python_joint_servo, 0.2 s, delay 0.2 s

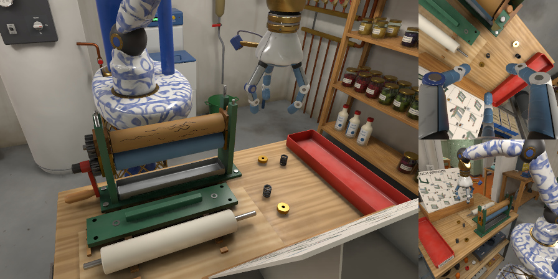R joints -38 32 -20 77 11 73 -82, 536 218 261, 1 0 -100, -16 99 0, 73, tips 0 -45 147, 39 22 147, -38 22 147. Torso joints 585. Base. Camera 987 -124 519, -77 34 -54, 39 92 2
arm.servo_j([-0.660, 0.554, -0.353, 1.349, 0.191, 1.266, -1.435])
arm.gripper.move(0.073)
arm.move_thumb(0.000, -0.045, 0.147)
arm.move_index(0.039, 0.022, 0.147)
arm.move_middle(-0.038, 0.022, 0.147)
torso.move(0.585)
base.move(0.000, 0.000, 0.000)

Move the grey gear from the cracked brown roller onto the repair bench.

arm.servo_j([-0.632, 0.363, -0.454, 1.558, 0.160, 1.263, -1.214])
arm.move_thumb(0.000, -0.044, 0.147)
